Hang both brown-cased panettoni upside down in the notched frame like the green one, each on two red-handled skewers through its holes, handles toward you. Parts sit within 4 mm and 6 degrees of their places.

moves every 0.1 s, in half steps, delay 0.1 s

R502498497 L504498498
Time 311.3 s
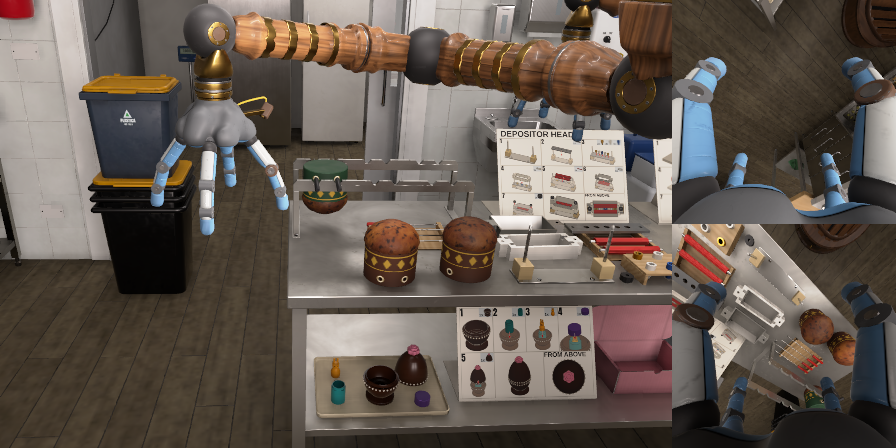C524 R632576579500600500400500501195t500390679i609500679m500609679r391500679e729518542 L448593484500600500600500499195t500610679i610500679m500390679r390500679e543534526

B501502500
B504508501
B508517503
L496502500 B513525504
B516533505
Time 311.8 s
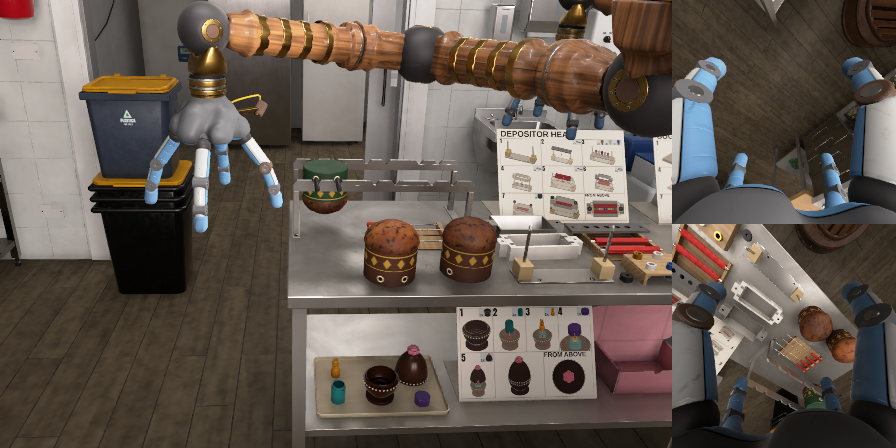C524 R627576581500600500400500500195t500390679i609500679m500609679r391500679e725518544 L444592485500600500600500500195t500610679i610500679m500390679r390500679e538534527

B519539506
B522544506
B523547507
B524549507
B524549507
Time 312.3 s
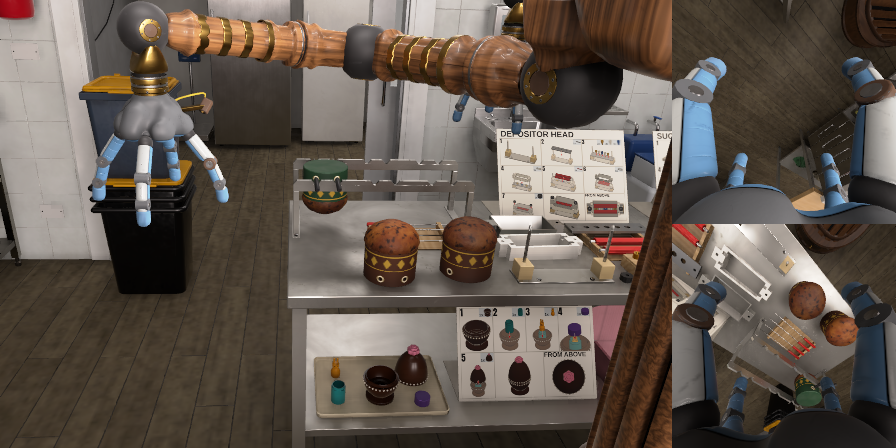C524 R598576592500600500400500498195t500390679i609500679m500609679r391500679e700518556 L417593492500600500600500502195t500610679i610500679m500390679r390500679e514534535

B524549507
B523547507
B521543507
B519538506
B516533505
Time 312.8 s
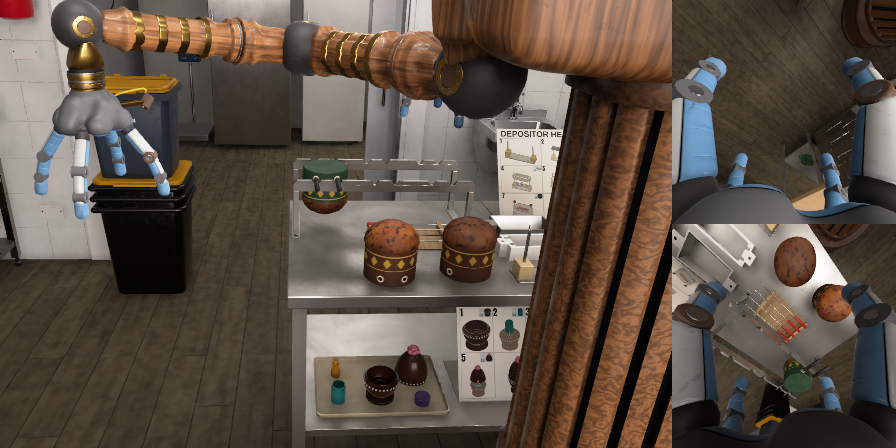C524 R567577603500600500400500495195t500390679i609500679m500609679r391500679e670518570 L389594498500600500600500505195t500610679i610500679m500390679r390500679e484534544

B513526504
B509517503
B505509501
hold
hold
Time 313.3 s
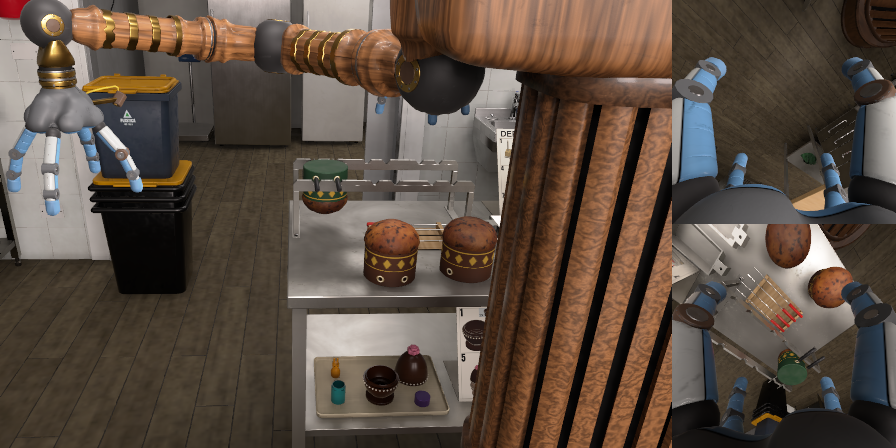C524 R555576607500600500400500494195t500390679i609500679m500609679r391500679e656518577 L378593500500600500600500506195t500610679i610500679m500390679r390500679e470534548

hold
hold
hold
R498500499
hold
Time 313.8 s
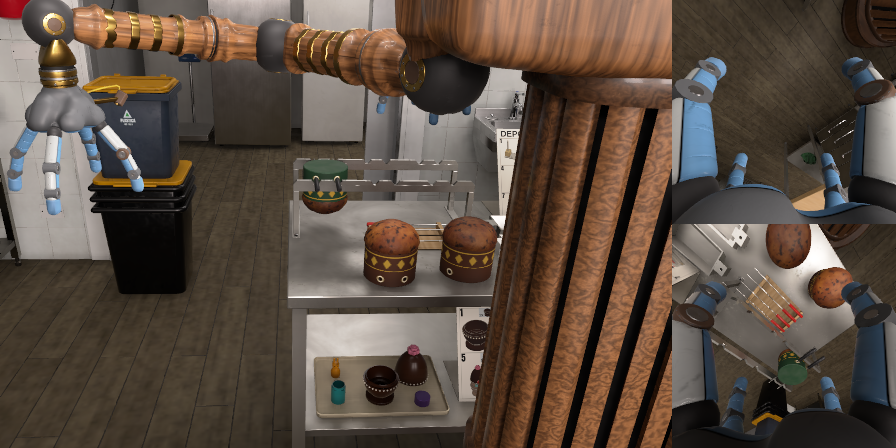C524 R556576607500600500400500494195t500390679i609500679m500609679r391500679e655518576 L379593500500600500600500506195t500610679i610500679m500390679r390500679e470534548

hold
hold
Rt500505500i495500500m500495500r505500500 L499496497500506507500t500494500i494500500m500506500r506500500
Rt500511500i489500500m500489500r511500500 L494498498500510514500t500489500i489500500m500511500r511500500
Rt500511500i489500500m500489500r511500500 L493498500498516521500t500489500i488500500m500512500r512500500
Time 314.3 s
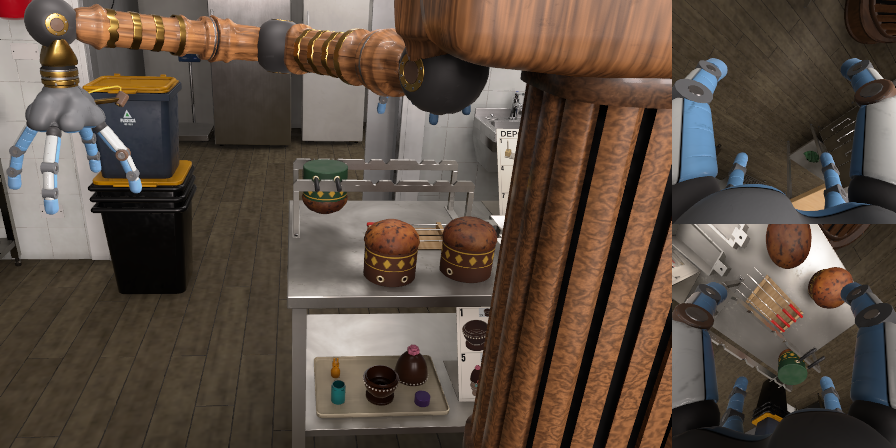C524 R556576607500600500400500494194t500393679i607500679m500607679r393500679e656518576 L378593500497600500600503503193t500606679i606500679m500394679r394500679e471534548

Rt500509500i489500500m500489500r511500500 L490496501498520525500t500491500i489500500m500511500r511500500
Rt500506500i489500500m500489500r511500500 L488494499497522529500t500494500i489500500m500511500r511500500
Rt500505500i489500500m500489500r511500500 L489494498497522529500t500495500i489500500m500511500r511500500
Rt500506500i496500500m500496500r504500500 L489496498497522529500t500494500i489500500m500511500r511500500e534522518
Rt500507500i496500500m500496500r504500500 L487496498499522531500t500493500i489500500m500511500r511500500
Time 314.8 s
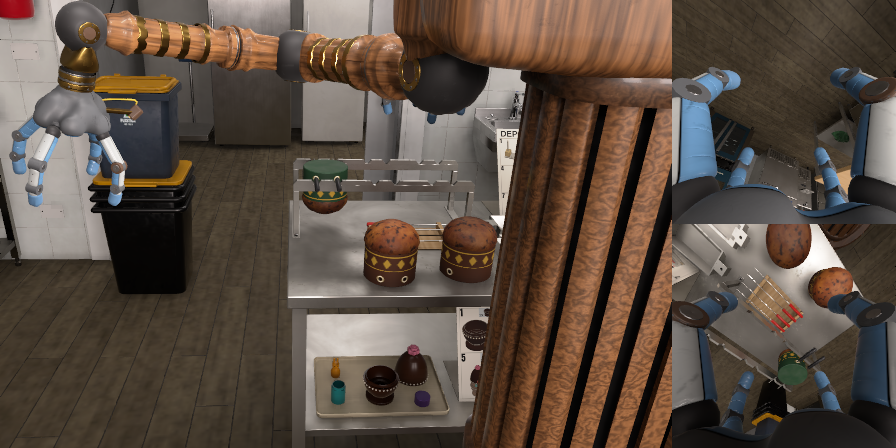C524 R556576607500600500400500494164t500406679i590500679m500590679r410500679e655518576 L374592501475597500596525485164t500594679i590500679m500410679r410500679e479540554

Rt500501500i496500500m500496500r504500500 L487496498499522531500t500492500i489500500m500511500r511500500
Rt500508501i479500500m500479500r521500500 L487496498497522529500t500492500i488500500m500512500r512500500
Rt500501500i499500500m500499500r501500500 L488498499497522529500t500492500i488500500m500512500r512500500
Rt500505500i496500500m500496500r504500500 L489498498499522531500t500491500i488500500m500512500r512500500
Rt500500499i510500499m500510499r490500499 L488496497499522531500t500491500i488500500m500512500r512500500
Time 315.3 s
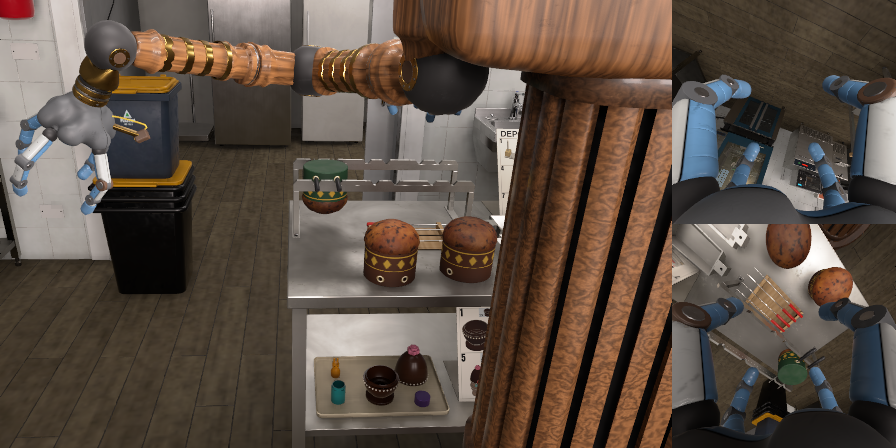C524 R556576607500600500400500494144t500414680i578500680m500578680r422500680e655518576 L368592501448585508577551463133t500581679i571500679m500429679r429500679e487547557

L488496497499522531500t500491500i488500500m500512500r512500500
L487498498499522531500t500491500i488500500m500512500r512500500e515544496
Rt500499500i502500500m500502500r498500500 L487498498499522531500t500489500i488500500m500512500r512500500e512544493
L487496498499522531500t500488500i488500500m500512500r512500500
L488498497500524529500t500488500i487500500m500513500r513500500
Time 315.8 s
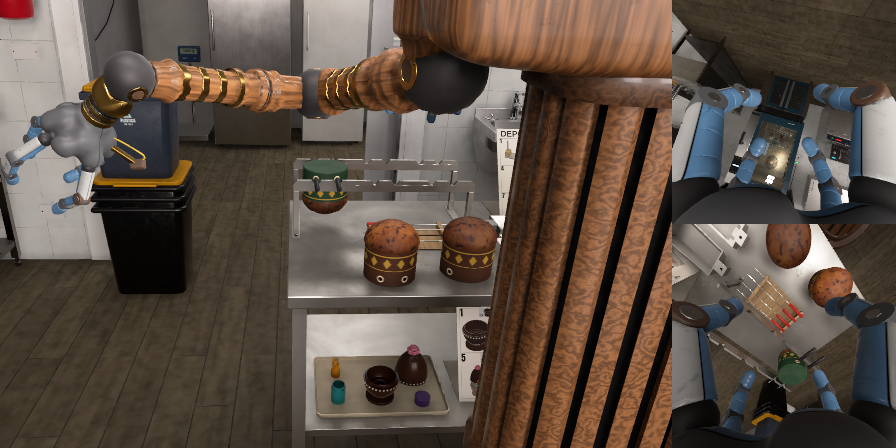C524 R556576607500600500400500494152t500415679i586500679m500586679r414500679e655518576 L363591502429567520550569448100t500566679i554500679m500446679r446500679e490559556

L488494497498526528500t500487500i487500500m500513500r513500500
L489492498498526528500t500487500i487500500m500513500r513500500
L492492497499526526500t500487500i487500500m500513500r513500500e486542474
L494490498499528523500t500487500i487500500m500513500r513500500e480536472
L496486499497530522500t500487500i494500500m500506500r506500500e473534468
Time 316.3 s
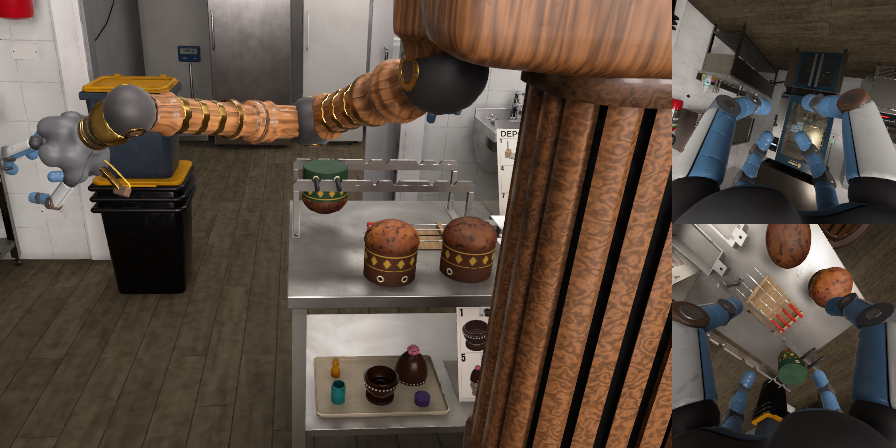C524 R556576607500600500400500494152t500414679i586500679m500586679r414500679e655518576 L359589503421549537518576438062t500546679i536500679m500464679r464500679e487573549

L497484501497532522500t500487499i493500499m500506499r506500499e470530466
L497482501498532521500t500487499m500504499r504500499e464524464
L497480501497532519500t500494497i487500495m500513495r513500495e461520462
L497480501497534519500t500499500i498500500m500502500r502500500e459518461
L497480501497534519500t500499500e459512461
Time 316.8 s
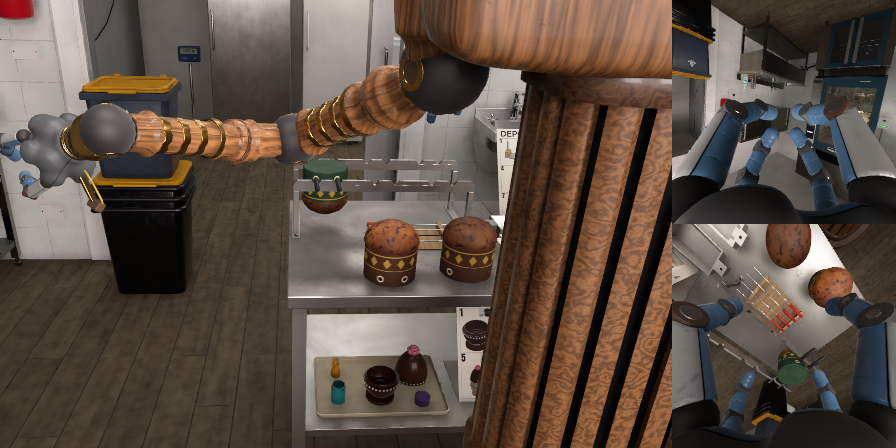C524 R556576607500600500400500494152t500414679i586500679m500586679r414500679e655518576 L358584504427536558484573434033t500529677i524500677m500476677r476500677e478580539

L497480501497532519500t500490497i489500495m500510495r510500495e459510461
R502500497500502500500 L497480501497532519500t500500501i502500501m500498501r498500501e459506461
R500504493500508500500 L499480502497532519500t500500501i499500499m500502499r502500499
R497510486500516500500 L497478501497532519500i508500504m500493504r493500504
R496516481500526500500 L497480501497532519500t500500501i505500502m500496502r496500502
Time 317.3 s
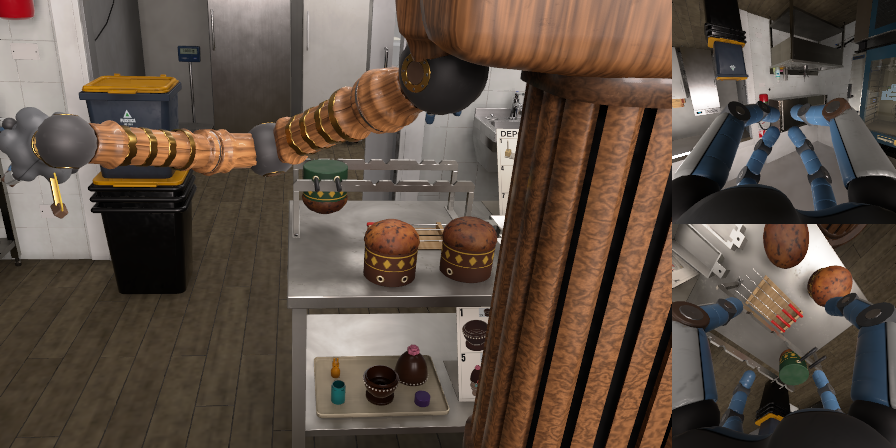C524 R555577606500600500400500499152t500414679i586500679m500586679r414500679e655518577 L357579506442527577452564441030t500527678i523500677m500477677r477500677e467583528

R493520478500532500500 L497478501497532519500e465522441
R491522477500536500500 L497478501495532518500e476560414
R492522476500536500500 L501482503495532518500r499500500e482576397
R493522474500536500500 L511486509495532518500e490568400
R493522474500536500500 L521488516493532517500e495556410
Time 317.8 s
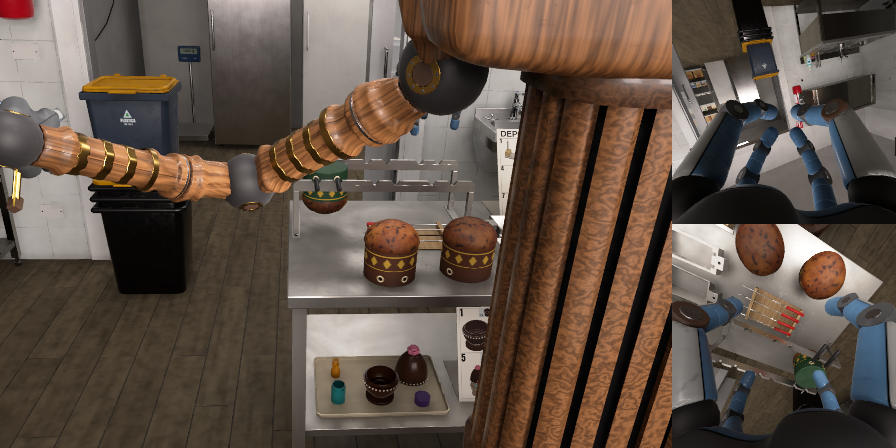C524 R553583600501600500405501531152t500414679i586500679m500586679r414500679e654521577 L357574508463524590425550456033t500527679i527500679m500474679r474500679e458593508

R494524477499536502500 L533492522489530517500e501548419
R493524478501536503500 L543498529486528517500e506544427
R492522476502536501500 L554500538483528515500e510540435
R493522474500536500500 L562504541481526514500e512536438
R492522476500536500500 L568506545478526514500e515532445
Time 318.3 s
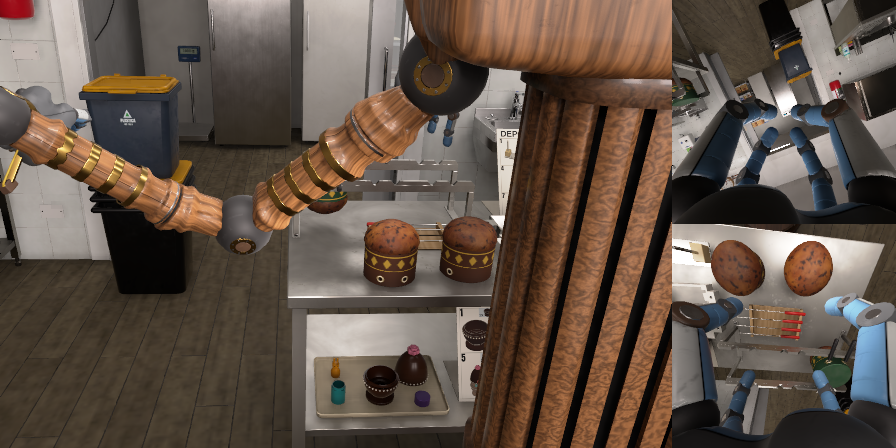C524 R550590594500600500422500562152t500414679i586500679m500586679r414500679e654524577 L368573517485535592409532473034t500527679i527500679m500474679r473500679e458606486

R492524476500536500500 L573510549478526514500e513528448
R492524476499536502500 L575510550477524513500e511522452
R492522476499536502500 L575510550477524513500e505514453
R492522476500536500500 L577508551477526513500e498506456
R491524474500536500500 L575508550475524512500e493500460
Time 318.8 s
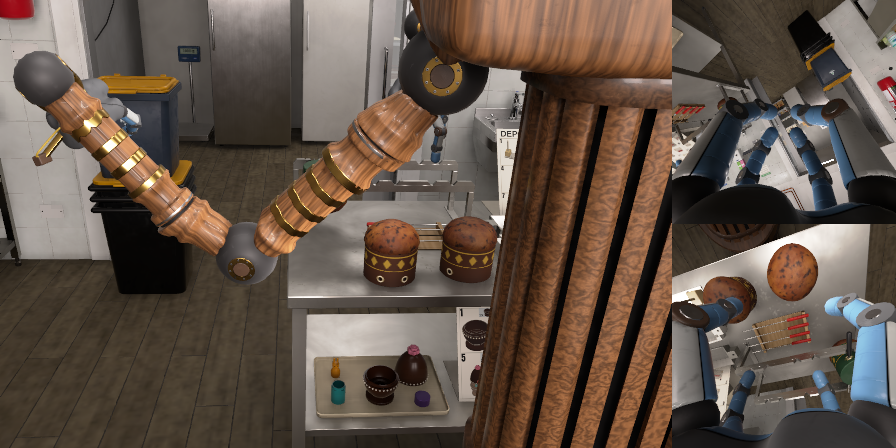C524 R547597588500600500449500586152t500414679i586500679m500586679r414500679e652528577 L388578530499555584402515489034t500527679i527500679m500474679r473500679e462613471

R491522474500536500500 L575508550475524512500e487492465
R492522476502536501500 L575508550477526513500e482486469
R492522476501536503500 L575508553477526513500e477482473
R492522476499536502500e487512498 L575508553475524512500e473474479
R494524477500536500500e484510499 L577506551475524512500e468468486
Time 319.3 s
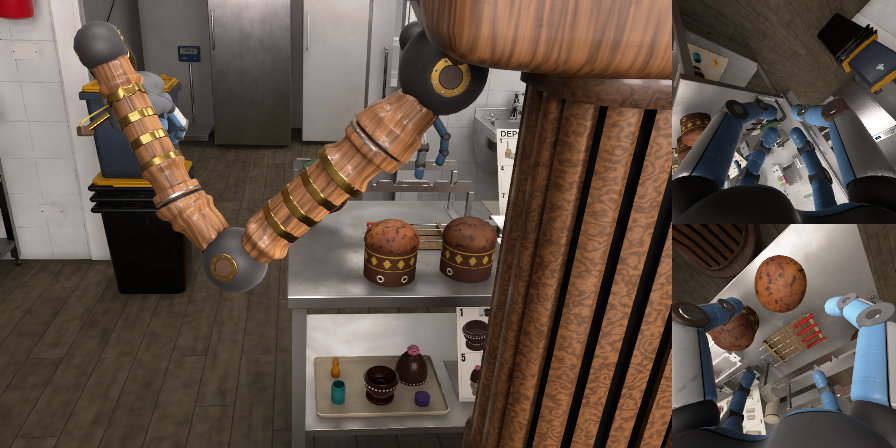C524 R544604582500600500482500598152t500414679i586500679m500586679r414500679e649531577 L409582544509574567401502510034t500527679i527500679m500474679r473500679e459611462

R492522476500536500500e484514499 L577508551477524513500e465462491
R491522474500536500500e484516499 L578508552477524513500e461456501
R491522474500536500500e484516499 L578508552477524513500e457450510
R493524474500536500500e485518497 L577508554475524512500e455444521
R494524477500536500500e487518498 L577508554475524512500e452430526
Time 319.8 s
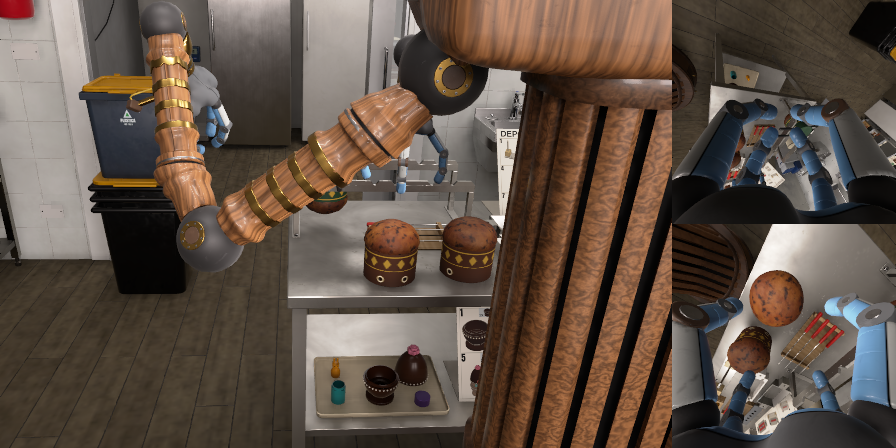C524 R541611575500600500518500598152t500414679i586500679m500586679r414500679e646534577 L429586558511589545406495533034t500527679i527500679m500474679r473500679e449601460

R493528478501536503500e485520497 L577506554477524513500e446412524
R491532477501536503500 L578508552477524513500e442398526
R494536477500536500500 L579510550477524513500e445384540
R494538479500534500500 L577510551477524513500e453376555
R495540482500532500500 L573508549478522512500e466378566
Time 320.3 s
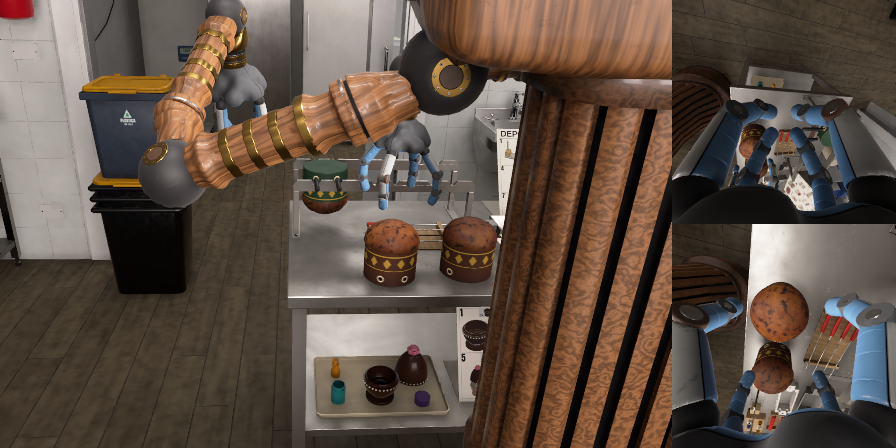C524 R539619570500600500548500587152t500414679i586500679m500586679r414500679e643540576 L447590571507597522415495552034t500527679i527500679m500474679r473500679e434575467

R497540483500530500500 L567506544482520509500e479390570
R499532487502524501500 L553504533487516508500e492418559
R499520490502514501500 L536500522491510506500e497438544
R500508493499506502500 L519496511e499464523
hold
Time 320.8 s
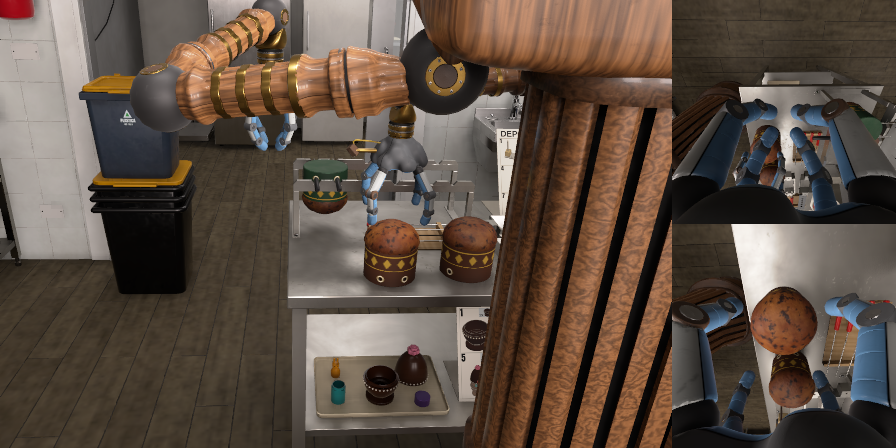C524 R537629567500600500569500573152t500414679i586500679m500586679r414500679e641546575 L462593581500600503425498566034t500527679i527500679m500474679r473500679e429549483

L502498497
hold
hold
hold
R504498498 L506496499
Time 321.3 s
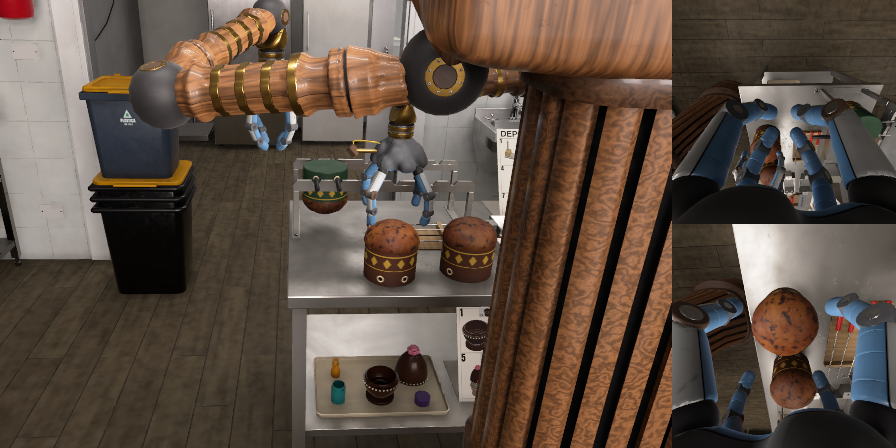C524 R537629567500600500569500572152t500414679i586500679m500586679r414500679e641546575 L462593581500600504425498566034t500527679i527500679m500474679r473500679e429547483

R505496496 L505494496
hold
hold
hold
R501522498 L503498499
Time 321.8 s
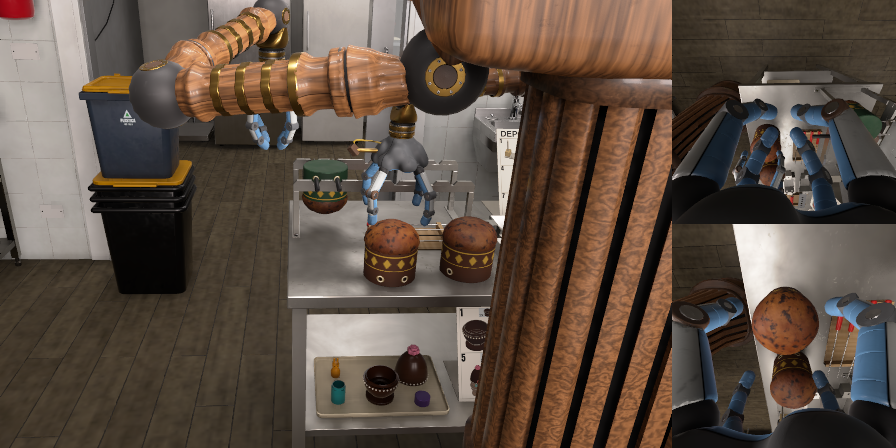C524 R537629567500600500569500572152t500414679i586500679m500586679r414500679e641546575 L463592581500600504425498566034t500527679i527500679m500474679r473500679e429547483

R502546501
R502564501e493534493
R501572498502500501500e487536491
R502574497e488540489
R504570498e488540489
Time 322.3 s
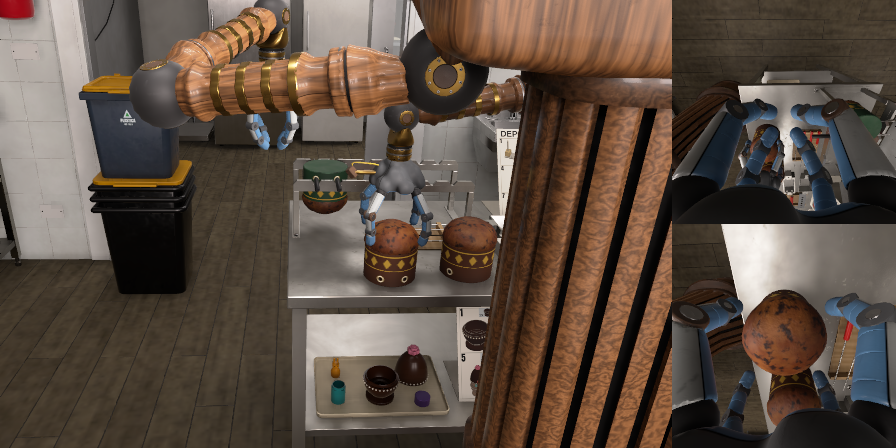C524 R537645567500600500569500572152t500414679i586500679m500586679r414500679e640553574 L463592581500600504425498566034t500527679i527500679m500474679r473500679e429547483

R504554498
R501538498
R501518498
hold
R504498498
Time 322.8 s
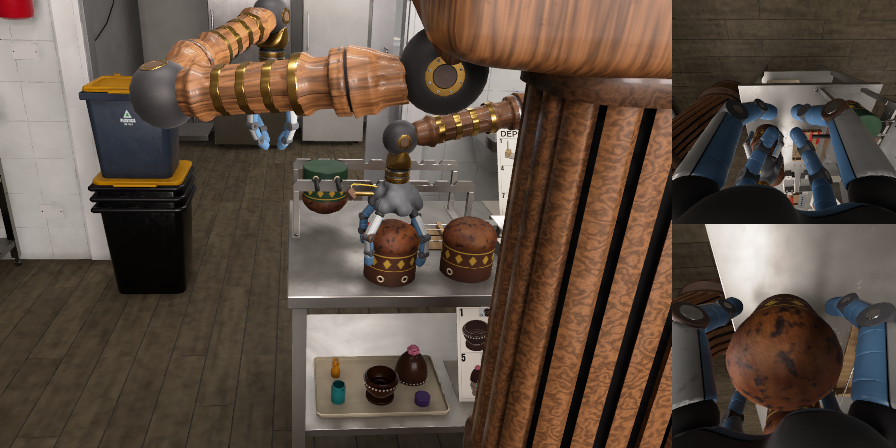C524 R537656567500600500569500572152t500414679i586500679m500586679r414500679e639561572 L463592581500600504425498566034t500527679i527500679m500474679r473500679e429547483

hold
Rt500504500i497500500m500497500r503500500
Rt500507500i495500500m500495500r505500500
Rt500506500i495500500m500495500r505500500
Rt500503500i495500500m500495500r505500500
Ri495500500m500495500r505500500
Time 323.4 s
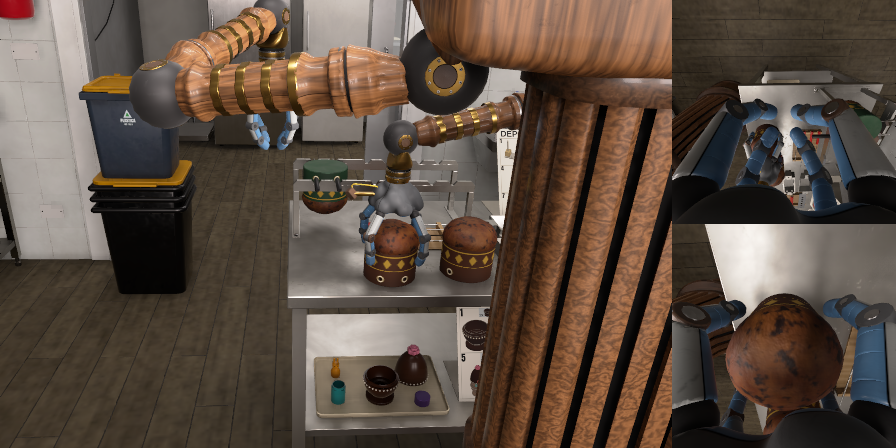C524 R537656567500600500569500572142t500420679i581500679m500581679r419500679e639561572 L463592581500600504425498566034t500527679i527500679m500474679r473500679e429547483

Ri495500500m500495500r505500500
Rt500502500i495500500m500495500r505500500
Rt500503500i495500500m500495500r505500500
Rt500504500i495500500m500495500r505500500
Rt500503500i500500501m500495500r505500500
Rt500504500i501500500m500499500r505500500
Rt500505500r500500501
Rt500501500i499500500m500499500r501500500
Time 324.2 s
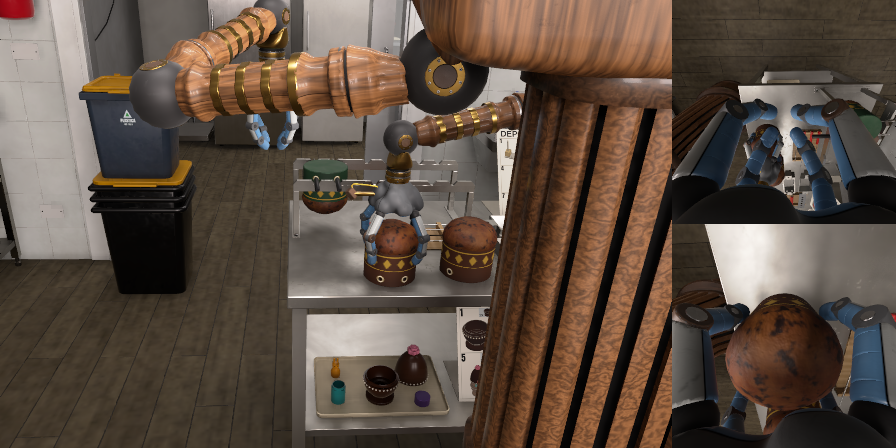C524 R537656567500600500569500572129t500425679i577500679m500574679r427500679e639561572 L463592581500600504425498566034t500527679i527500679m500474679r473500679e429547483

Rt500503500i494500500m500493500r506500500
Rt500506499i489500499m500488499r512500498
Rt500508499i487500499m500485499r514500498
R501494498
R501472498
R504446501501500503500t500508500m499487499e506472509
R516422508501502510500m499488499r512501499e536462514
R531406516502502518500e572470514 L507498497
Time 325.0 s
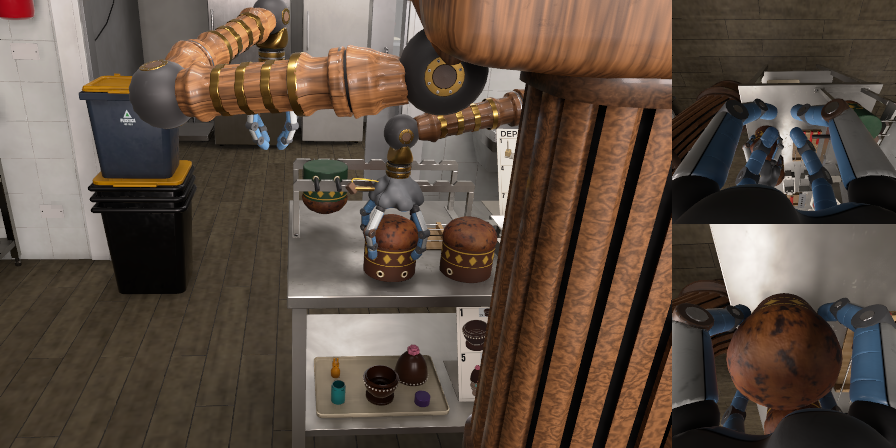C524 R537651567499600500569501572125t500426679i574499679m500571679r429499679e640558573 L463593581500600504425498566034t500527679i527500679m500474679r473500679e429547483

R544406524503502528500e606480511 L528506502e499474512
R551414532501504534500e627492501 L552514508e500470522
R554420534502504537500e632502489 L572522514e511494541
R552422534502502537500e630510478 L588532520e517518554
R552424534502502537500e625518471 L595536520e526524563
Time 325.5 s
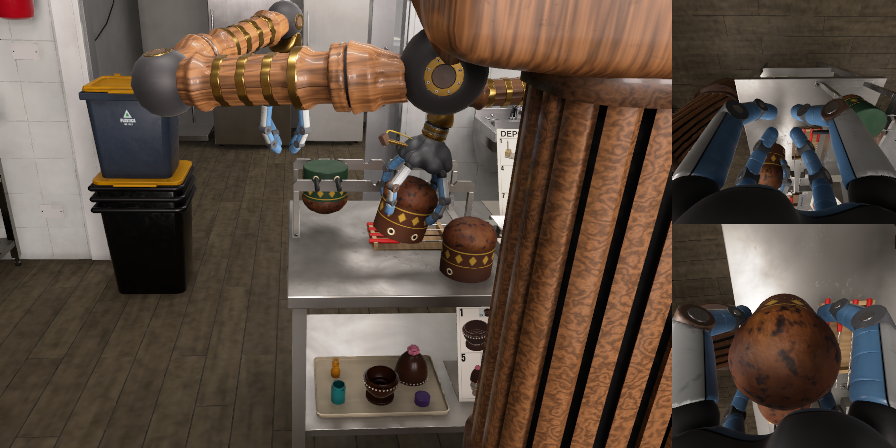C524 R547627575472596503569518571124t500428679i574500679m500571679r430500679e671553574 L472596584500600504425497567034t500527679i527500679m500474679r473500679e430543488

R553426535502502537500e620526460 L597536521e528524567
R557432538502502537500e618534449 L597536521e531524569
R562442541502504540500e610544439 L599536521e536526569
R568452545502504540500e604554430 L599534521e541526568
R573460549503502538500e591562421 L599536521e543526572
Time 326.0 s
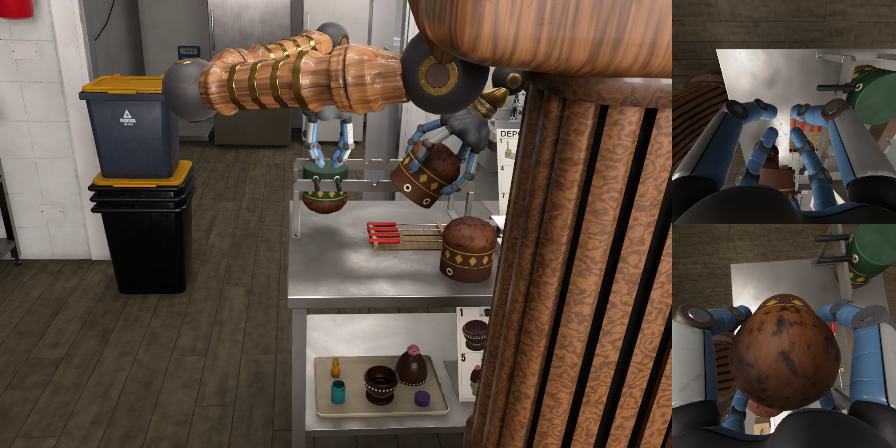C524 R559610585443582506561537570124t500428679i573500679m500571679r429500679e705561562 L496606590500600503425498566034t500527679i527500679m500474679r473500679e437549505

R575468553502502537500i490501499m500487499r512502499e577570417 L599536521e549524571
R579476555502504537500e560578413 L599538521e552524570
R580480556503504538500e543582413 L595542520e554526567
R581482559503504538500e526586418 L589548518e555530561
R579482558503504538500e503588427 L571566516e549540545
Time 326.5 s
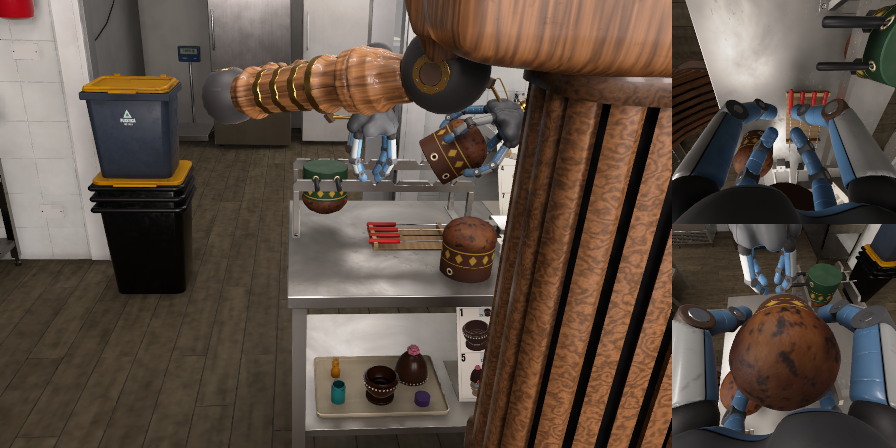C524 R581600602416553510544557569123t500429679i573501679m499572679r429500679e726580538 L526618597500600503425498566034t500527679i527500679m500474679r473500679e450556524

R578484557503502538500e484586437 L554584512e542548528
R578484557503502538500e471578450 L535594509e534550513
R575484557502504537500e461568464 L518596509e529556503
R568484553503504536500e458554479 L508592510e528566494
R561486545503502531500 L502584511
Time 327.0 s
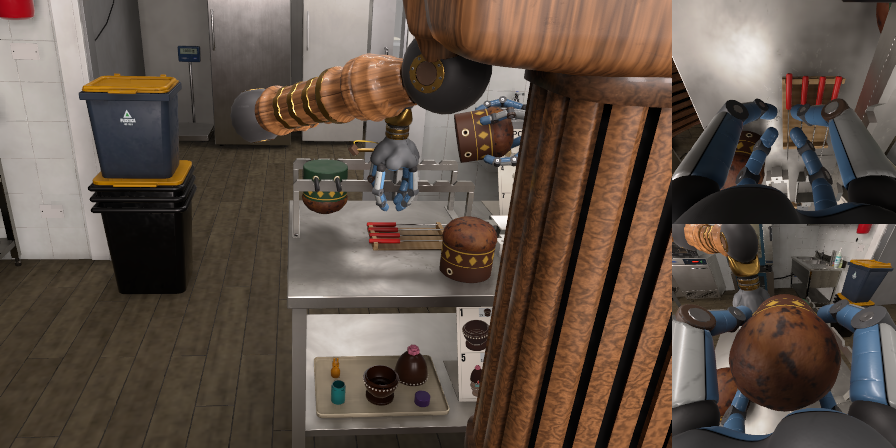C524 R603594619403520513523568569123t500429679i573501679m499572679r429500679e723602521 L539641602500600503425498566034t500527679i527500679m500474679r473500679e461568531

R546488535502502523500i490499500m501488499r513502499 L498564511
R529492522502502516500 L497542508
R512494508502500508500 L499520502
hold
hold
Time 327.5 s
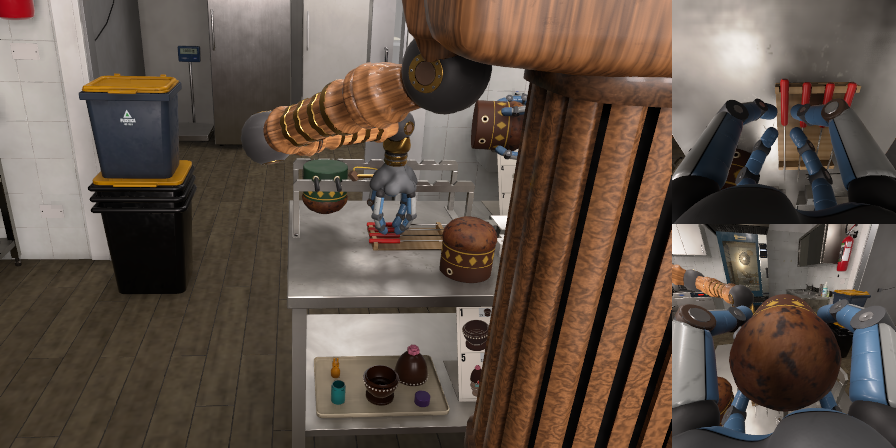C524 R615592629401500515511570570124t500429679i573501679m500572679r429501679e716609520 L540657605500600503425498567034t500527679i527500679m500474679r473500679e465577530

hold
hold
hold
R498496496 L497498498
R496496495 L495498497
R496496495
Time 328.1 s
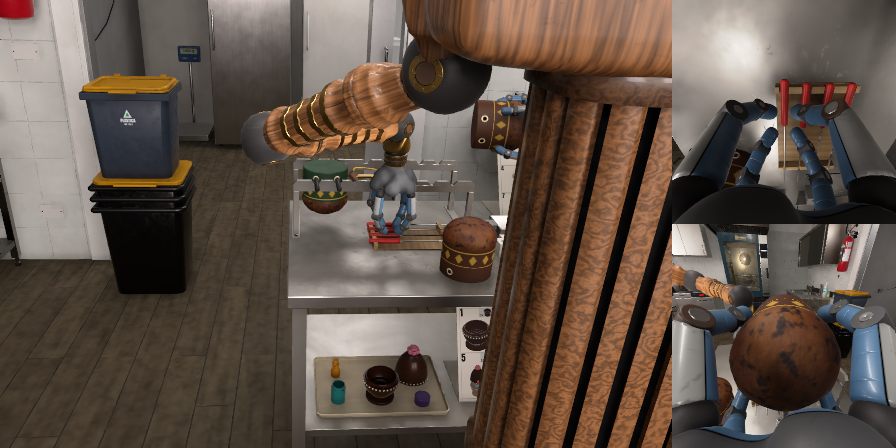C524 R614592629401500515511570570124t500429679i573501679m500572679r429501679e716609520 L540657605500600504425497566034t500527679i527500679m500474679r473500679e465577529

hold
Rt500504499i491500499m500487499r513502499
hold
L501504498
R499496497 L504518498
L504530498
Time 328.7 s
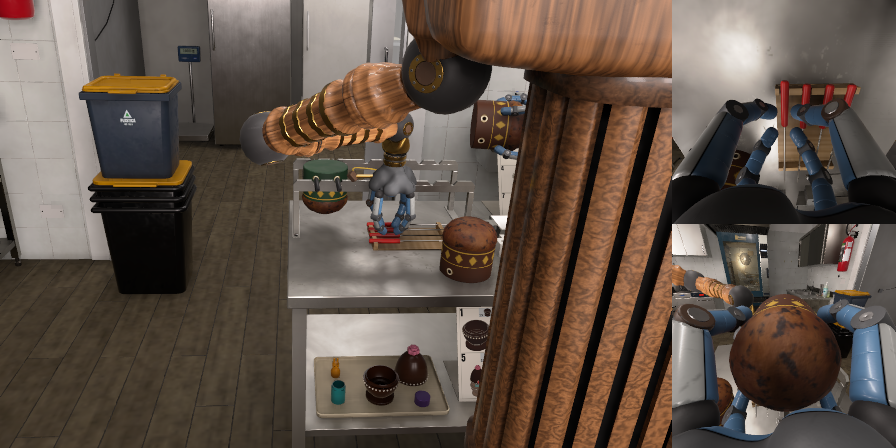C524 R614592628401500515511570570124t500429679i573501679m500572679r429501679e716609520 L539657605500600504425497566034t500527679i527500679m500474679r473500679e464578529

L502534497
L501530498
L501524498
L501518498
L499510497
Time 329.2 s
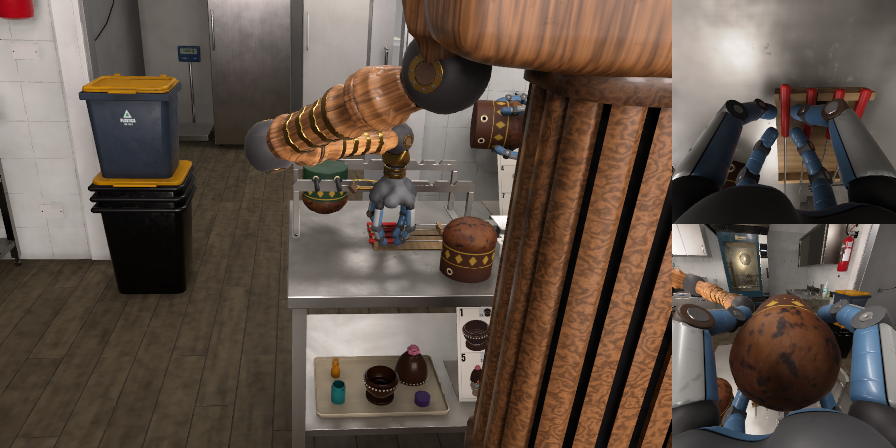C524 R614592629401500515511570570124t500429678i573501679m500572679r429501679e716609520 L540666605500600503425498567034t500527679i527500679m500474679r473500679e467582529

hold
hold
hold
hold
L501498488498496499500
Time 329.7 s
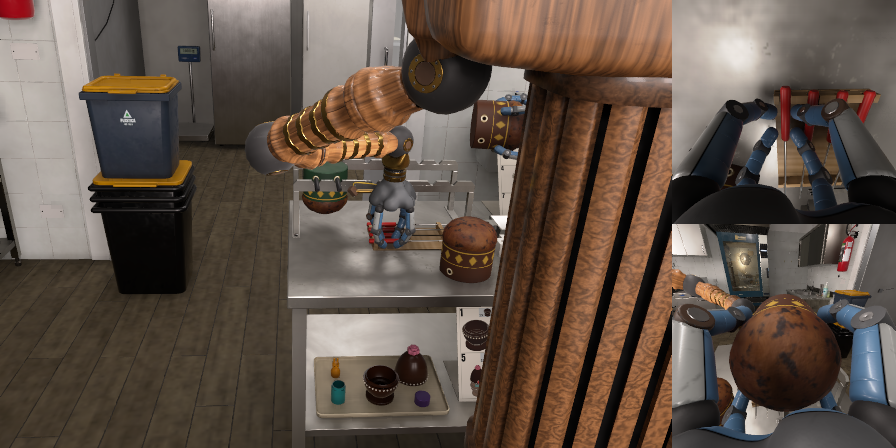C524 R614591629401500515511570570124t500429678i573501679m500573679r429501679e716609520 L540667605500600504425497566034t500527679i527500679m500474679r473500679e467582528

L500498478498490499500
L503498471498486499500
L504498464498482499500
L507498461498482499500e496510488
Rt499504500i492501500 L507500461498482499500
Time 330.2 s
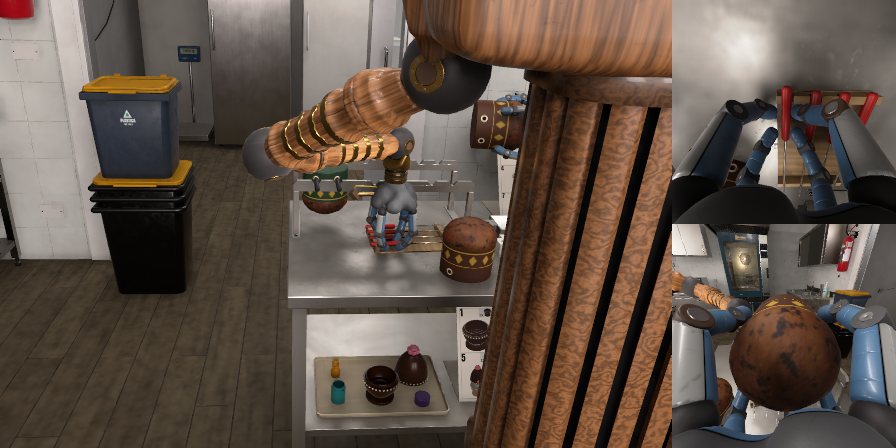C524 R614592629401500515511570570124t500429678i573501679m500573679r429501679e716609520 L541667599501600503419499558034t500527679i527500679m500474679r473500679e465585525

L508500462497480501500t500499500
L513498463497480501500
L514498464498482499500
Rt499503500r513503499 L513500466498484499500
Rt499503500 L509500472497486501500
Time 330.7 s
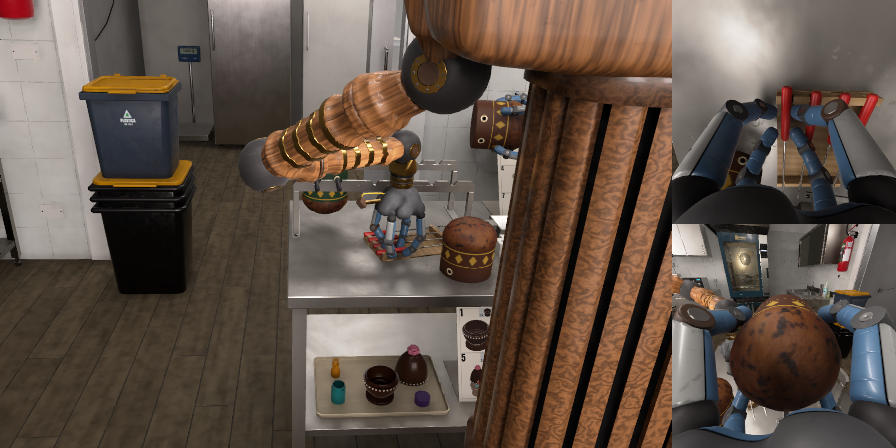C524 R614592629401500515511570570124t500429679i573501679m500573679r429501679e716609520 L544667589501600501410500543033t500527679i527500679m500474679r473500679e464589520

Rt499503500 L505500482497490501500t500500499
L504500491500494500500
L503500495500498500500
hold
L499498497
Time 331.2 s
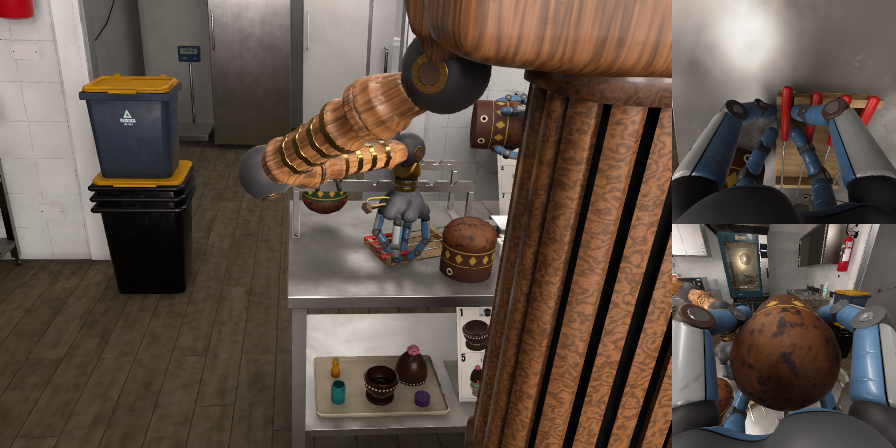C524 R614592629401500515511570570124t500429679i573501679m500573679r430502679e716609520 L546668585501600500406500535033t500527678i527500679m500474679r473500679e465592518

Lt500499500
Lt500501500i497500500m500503500r503500500
Li495500500m500505500r505500500
Li495500500m500505500r505500500
Li494500500m500505500r502500500
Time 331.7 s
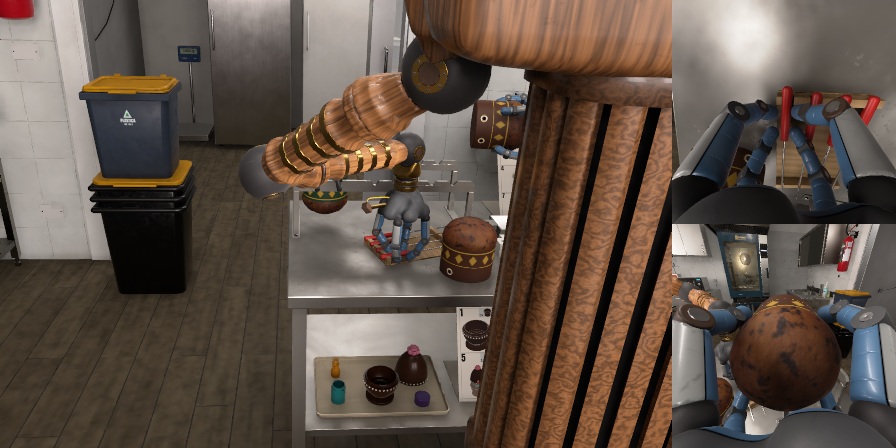C524 R614592629401500515511570570124t500429679i573501679m500573679r430502679e716609520 L545668585501600500406501535032t500528678i525500679m500476679r475500679e465592518

Li494500500m500506500r500500499
Li494500500m500506500
Li494500499m500501499
Rt499503500 Li494500499m500500499r500499500
Rt499503500 Li497500498m500504498r502499499
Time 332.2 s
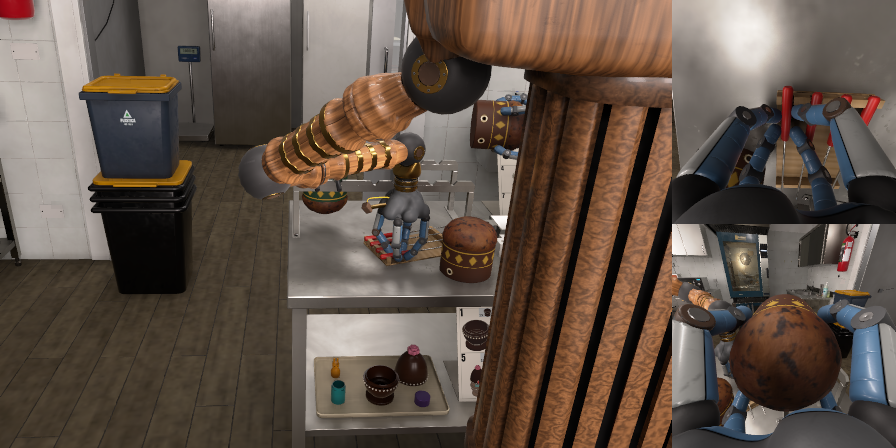C524 R614592629401500515511570570124t500429679i573501679m500573679r430502679e716609520 L546668585501600500406501535027t500528678i517500679m500481679r475501679e465592518

Rt499503500 Lt500497499i494500497m500509497r507499497
Rr513502499 L499494497i495501497
L499474497m499506497
L498448499t500497499m498504498
L498422499498498499500i496502498m497503498
